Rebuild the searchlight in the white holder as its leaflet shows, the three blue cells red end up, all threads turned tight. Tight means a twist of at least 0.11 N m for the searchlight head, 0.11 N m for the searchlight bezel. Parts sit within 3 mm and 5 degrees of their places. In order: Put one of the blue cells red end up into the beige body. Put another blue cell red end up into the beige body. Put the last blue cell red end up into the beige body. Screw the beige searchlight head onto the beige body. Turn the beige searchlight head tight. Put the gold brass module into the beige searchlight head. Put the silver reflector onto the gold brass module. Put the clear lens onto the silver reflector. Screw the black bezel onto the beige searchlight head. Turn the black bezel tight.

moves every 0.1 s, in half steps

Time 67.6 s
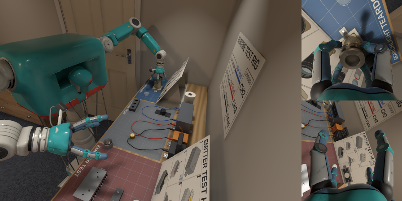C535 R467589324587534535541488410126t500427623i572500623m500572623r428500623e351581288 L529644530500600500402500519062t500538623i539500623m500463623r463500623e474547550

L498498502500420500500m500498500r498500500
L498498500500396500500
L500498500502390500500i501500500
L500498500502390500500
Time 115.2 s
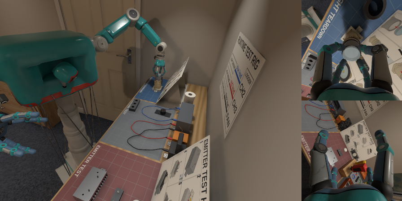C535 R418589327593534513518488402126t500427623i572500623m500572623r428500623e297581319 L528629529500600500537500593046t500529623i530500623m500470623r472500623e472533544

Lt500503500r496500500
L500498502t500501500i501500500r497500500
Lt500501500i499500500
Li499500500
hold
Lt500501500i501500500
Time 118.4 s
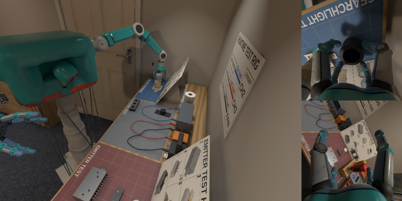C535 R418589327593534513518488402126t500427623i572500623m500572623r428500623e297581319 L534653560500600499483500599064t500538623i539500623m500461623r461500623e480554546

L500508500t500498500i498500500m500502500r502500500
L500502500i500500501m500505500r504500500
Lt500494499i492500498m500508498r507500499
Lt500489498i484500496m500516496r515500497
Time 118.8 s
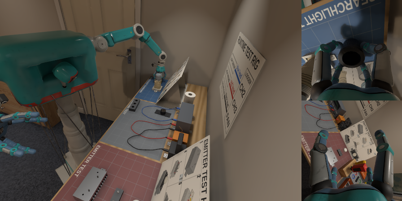C535 R418589327593534513518488402126t500427623i572500623m500572623r428500623e297581319 L534655560500600500483500599056t500536623i536500623m500466623r466500623e480556546

Lt500484496i478500493m500521493r520500494
hold
L500494500
L500476500500496500500
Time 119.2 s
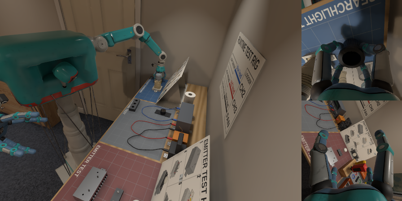C535 R418589327593534513518488402126t500427623i572500623m500572623r428500623e297581319 L534654560500600500483500599053t500534623i534500623m500467623r468500623e480555546

L500454500500490498500
L500424502500482500500
L498402500500474500500
L490392492500470500500
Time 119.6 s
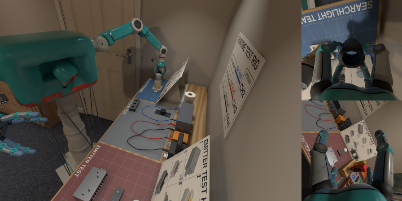C535 R418589327593534513518488402126t500427623i572500623m500572623r428500623e297581319 L534640560500600500471500596053t500534623i534500623m500467623r468500623e477545546

L477394479500468500500
L459410459500466500500e452418493
L446428442500466502500
L462440425500468502500
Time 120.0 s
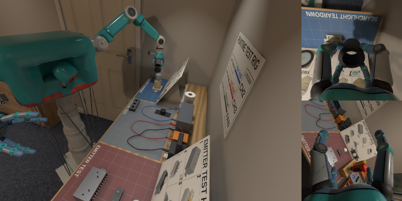C535 R418589327593534513518488402126t500427623i572500623m500572623r428500623e297581319 L526621551500600500448500586053t500534623i534500623m500467623r468500623e467527545

L487446412500468500500
L513462410500468500500
L527480417500470502500
L522506445498480502500
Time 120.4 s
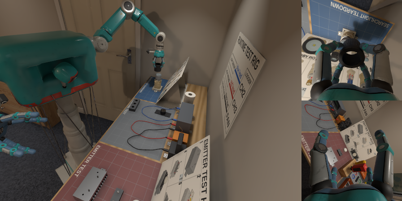C535 R418589326593534513518488402126t500427623i572500623m500572623r428500623e297581319 L527613533500600501430500571053t500534623i534500623m500467623r468500623e466522541

L511526476498490500500
L502522492
hold
hold
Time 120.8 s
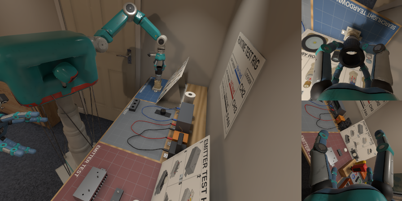C535 R418589327593534513518488402126t500427623i572500623m500572623r428500623e297581319 L528617529500600500427500568053t500534623i534500623m500467623r468500623e469525541

hold
L502506502
L504514504
L502516502
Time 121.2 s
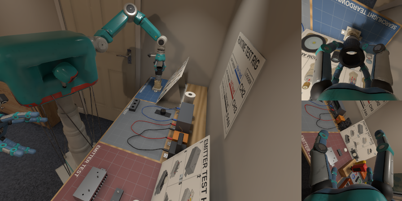C535 R418589327593534513518488402126t500427623i572500623m500572623r428500623e297581319 L529619530500600500427500568053t500534623i534500623m500467623r468500623e469526541

L500514500
L498512500
L498510500
hold
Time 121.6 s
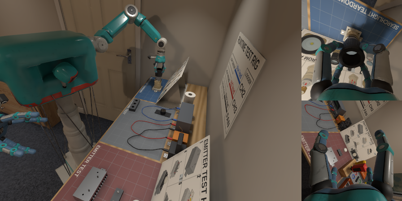C535 R418589327593534513518488402126t500427623i572500623m500572623r428500623e297581319 L529622529500600500427500568053t500534623i534500623m500467623r468500623e470528542

L500500500
hold
hold
L498512502
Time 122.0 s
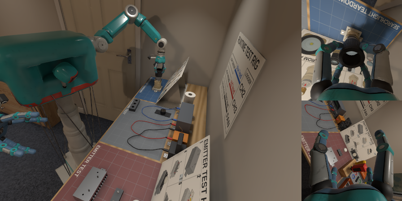C535 R418589327593534513518488402126t500427623i572500623m500572623r428500623e297581319 L529623529500600500427500568053t500534623i534500623m500467623r468500623e471528542

L498526502
L500530502
L500526500
L498520500t500486495i480499494r519499493
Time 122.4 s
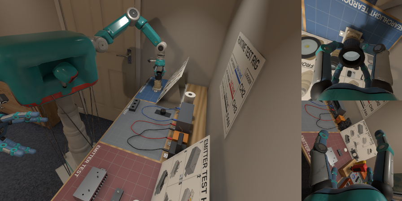C535 R418589327593534513518488402126t500427623i572500623m500572623r428500623e297581319 L529629530500600500427500568053t500534623i534500623m500467623r468500623e473532543

L498514500
hold
Li480499494m499519494r518499494
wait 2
L500502500500544500500
